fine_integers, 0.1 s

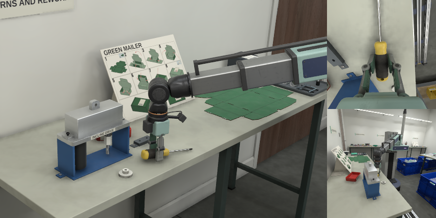R 552 -514 796, 0 0 -100, 28 96 0, 31. Camera 1678 520 1581, -69 -62 -38, -68 73 5
55158,-51417,79605,-4453,-31058,-5,3075

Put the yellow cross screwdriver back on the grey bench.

55163,-51405,79624,-4448,-31063,-3,4081
